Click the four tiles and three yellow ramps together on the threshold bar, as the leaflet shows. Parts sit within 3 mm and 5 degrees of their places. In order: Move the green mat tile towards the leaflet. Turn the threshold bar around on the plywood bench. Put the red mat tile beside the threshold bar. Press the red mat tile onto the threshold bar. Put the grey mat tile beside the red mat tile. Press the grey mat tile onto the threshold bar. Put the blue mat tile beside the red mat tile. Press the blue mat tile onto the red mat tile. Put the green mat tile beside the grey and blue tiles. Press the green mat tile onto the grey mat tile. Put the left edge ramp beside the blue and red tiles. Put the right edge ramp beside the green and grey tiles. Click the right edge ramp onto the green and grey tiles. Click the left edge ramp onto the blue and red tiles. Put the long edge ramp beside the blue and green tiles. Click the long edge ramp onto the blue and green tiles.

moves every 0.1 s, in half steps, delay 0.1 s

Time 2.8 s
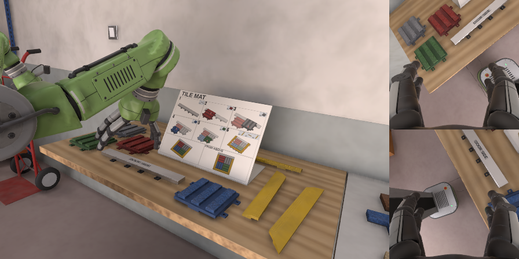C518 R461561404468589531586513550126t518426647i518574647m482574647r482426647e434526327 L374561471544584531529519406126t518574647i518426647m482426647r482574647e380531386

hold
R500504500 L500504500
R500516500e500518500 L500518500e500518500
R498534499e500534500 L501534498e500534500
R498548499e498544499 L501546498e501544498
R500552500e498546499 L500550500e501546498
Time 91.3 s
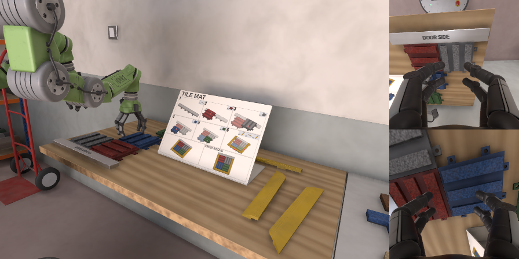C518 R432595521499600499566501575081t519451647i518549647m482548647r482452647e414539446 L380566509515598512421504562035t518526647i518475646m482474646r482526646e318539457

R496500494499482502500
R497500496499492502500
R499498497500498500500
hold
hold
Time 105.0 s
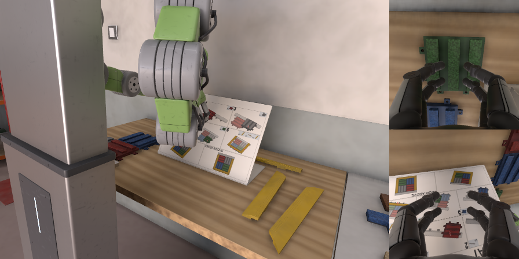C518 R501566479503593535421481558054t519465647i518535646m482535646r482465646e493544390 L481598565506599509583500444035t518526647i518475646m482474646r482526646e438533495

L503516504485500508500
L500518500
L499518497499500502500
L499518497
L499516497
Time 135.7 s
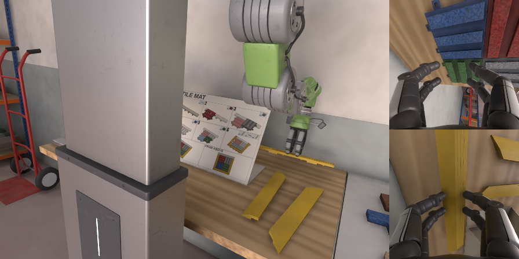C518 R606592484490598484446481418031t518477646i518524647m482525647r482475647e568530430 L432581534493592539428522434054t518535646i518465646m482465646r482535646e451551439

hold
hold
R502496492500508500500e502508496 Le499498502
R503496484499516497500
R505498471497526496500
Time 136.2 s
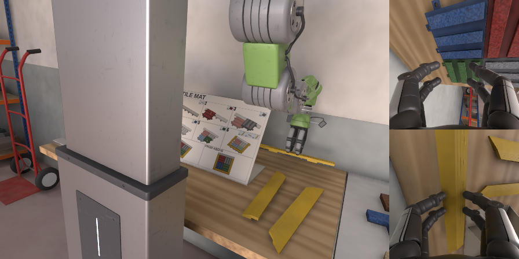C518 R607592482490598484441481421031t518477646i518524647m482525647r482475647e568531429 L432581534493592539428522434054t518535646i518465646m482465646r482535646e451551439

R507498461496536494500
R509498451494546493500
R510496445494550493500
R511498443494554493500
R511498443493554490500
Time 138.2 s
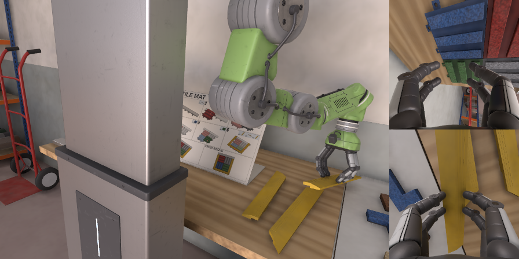C518 R618591427489598485446507584031t518477646i518524647m482525647r482475647e559533396 L432581534493592539428522434054t518535646i518465646m482465646r482535646e451551439

R511496443493554490500
R510498445493552492500
R508498444493552492500
R510498445495554491500
R510498445495554491500
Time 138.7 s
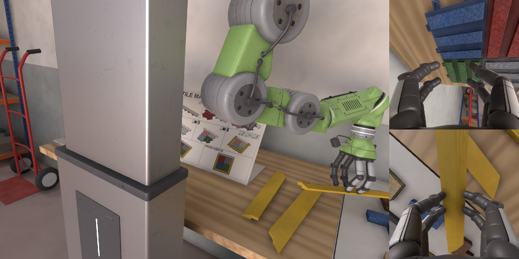C518 R621591412489598484495515599031t518477646i518524647m482525647r482475647e557531390 L432581534493592539428522434054t518535646i518465646m482465646r482535646e451551439

R509498447493548492500
R509496453494542493500
R506496463496536494500
R505498471495530496500
R503498479495520496500
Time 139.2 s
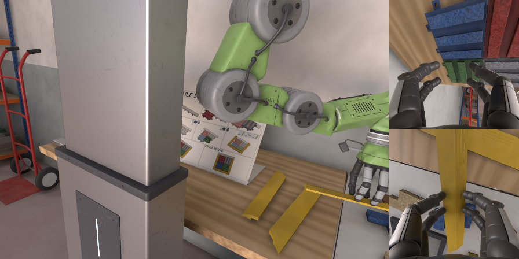C518 R623591400489598485535518592031t518477646i518524647m482525647r482475647e557530387 L432581534493592539428522434054t518535646i518465646m482465646r482535646e451551439

R502498486497512496500
R500498491
hold
R498498499500500500500
hold
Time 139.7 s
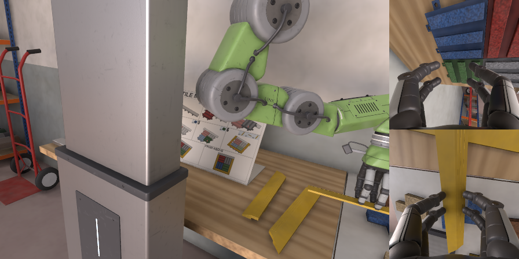C518 R624591398489598484543519588031t518477646i518524647m482525647r482475647e557530387 L432581534493592539428522434054t518535646i518465646m482465646r482535646e451551439

hold
B495504500
B488510500
B479518500
B470525500
B462531500
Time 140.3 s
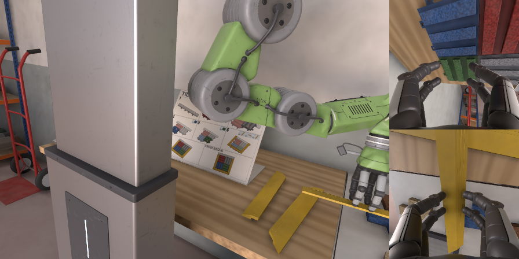C518 R615592395488598484543519588031t518477646i518524647m482525647r482475647e546530384 L423581531492592539428522434054t518535646i518465646m482465646r482535646e440551436

R492492498501500498500 B457536500
B453540500
B450542500
B449542500
B449542500
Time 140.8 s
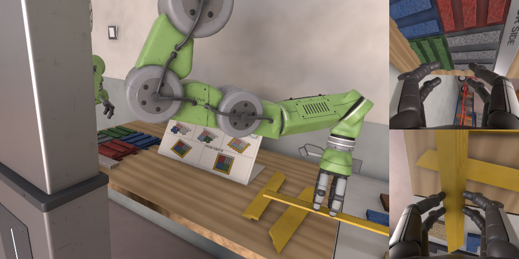C518 R582591386489598484543519588031t518477646i518524647m482525647r482475647e515530375 L390581522493592539428522434054t518535646i518465646m482465646r482535646e409551427

B451541500
B456537500
B461532500
B468527500
B476521499
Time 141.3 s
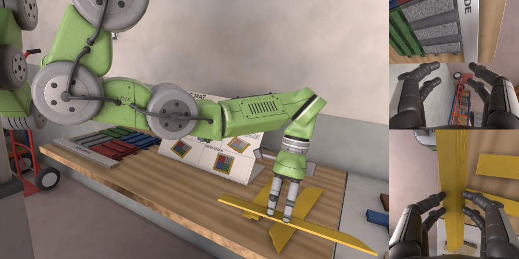C518 R551591377490598484543519588031t518477646i518524647m482525647r482475647e486530367 L360581513493592539428523434054t518535646i518465646m482465646r482535646e380551419

B484513499
hold
hold
hold
hold
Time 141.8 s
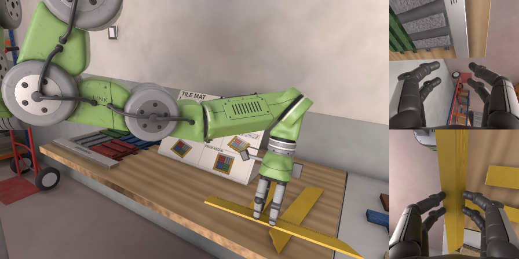C518 R549592376489598484543519588031t518477646i518524647m482525647r482475647e482530365 L358581512492592539428522434054t518535646i518465646m482465646r482535646e375551417

hold
hold
hold
hold
hold
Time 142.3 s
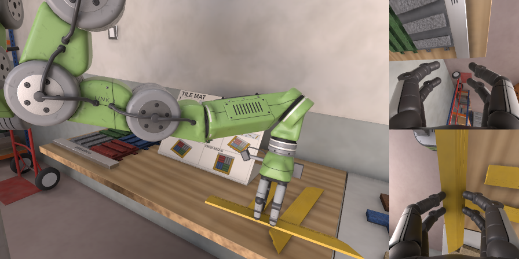C518 R549591376489598484543519588031t518477646i518524647m482525647r482475647e482530365 L357581512493592539428522434054t518535646i518465646m482465646r482535646e375551417

hold
R498498514502496501500
R494496532504492502500e505510509 Le500498500
R487494556505484503500
R478492576507478503500
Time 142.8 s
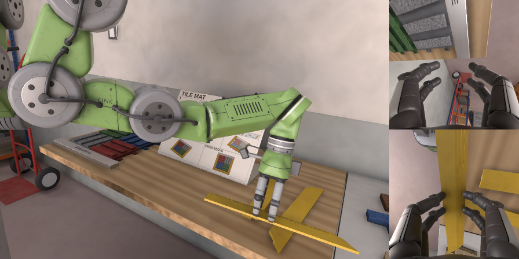C518 R547591385489598486535517592031t518477646i518524647m482525647r482475647e482531367 L357581512493592539428522434054t518535646i518465646m482465646r482535646e375550417

R461492592509472504500
R445494598511468505500
R432494594511466505500
R420494586511466505500
R411494578511466505500
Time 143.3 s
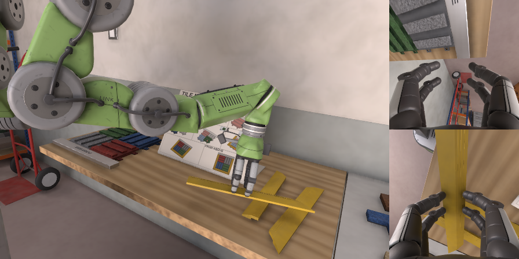C518 R533590408489599490509511599031t518477646i518524647m482525647r482475647e476530371 L357581513493592539428522434054t518535646i518465646m482465646r482535646e376550417

R404496572511466505500
R401498566509466504500
R396498562509466504500
R392498556509466504500
R390498550509468504500
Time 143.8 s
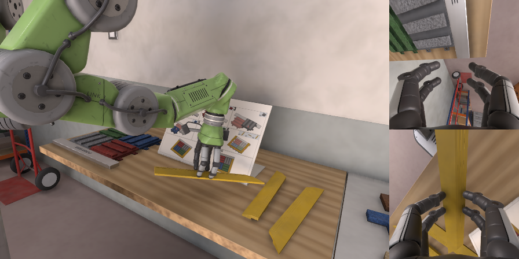C518 R507589426488599494477503597031t518477646i518524647m482525647r482475647e466531369 L357581513493592539428522434054t518535646i518465646m482465646r482535646e375550417

R388496547507470503500
R386498546507468503500
R385498543507468503500
R384498541507470503500
R384498541507470503500
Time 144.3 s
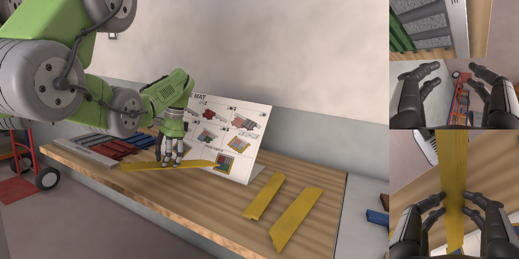C518 R473589440489599497447497585031t518477646i518524647m482525647r482475647e461532368 L357581513493592539428522434054t518535646i518465646m482465646r482535646e375550417

R385498543506470505500
R388498547507470503500
R389498550509468504500
R391500555509468504500
R394500561508470502500
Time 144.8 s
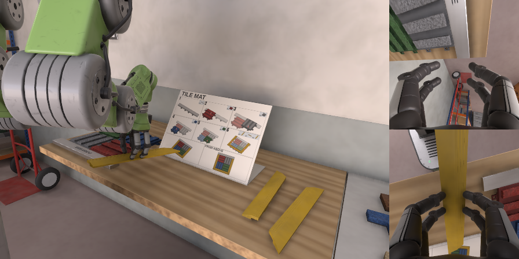C518 R444590454487599499426491566031t518477646i518524647m482525647r482475647e457532376 L357581513493592539428522434054t518535646i518465646m482465646r482535646e375550417

R401498571510472502500
R415498582510472502500
R450500598510478502500
R492502611513486501500
R540504609512496503500
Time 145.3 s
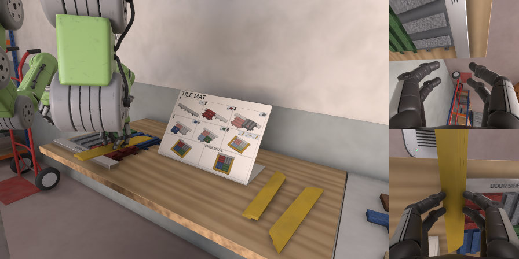C518 R430591480486599503414487549031t518477646i518524647m482525647r482475647e451531399 L357581513493592539428522434054t518535646i518465646m482465646r482535646e376550417

R573506598510506502500
R584512585508510502500
R577518571506510501500
R562526556506508501500
R545532541
